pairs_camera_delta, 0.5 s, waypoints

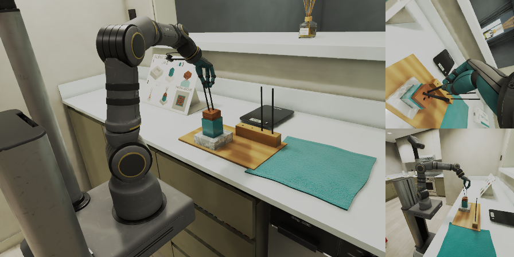R 56 -164 993, 21 93 30, 71 -36 60, 0, tips 13 32 104, 17 43 105, 3 43 105. Base. Camera 1416, -9 -90 -42

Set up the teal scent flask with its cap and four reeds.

position x=+0 y=+0 z=+0 grip=+16 thumb thumb_x=+0 thumb_y=-6 thumb_z=+0 index index_x=+0 index_y=+11 index_z=+0 middle middle_x=+0 middle_y=+10 middle_z=+0
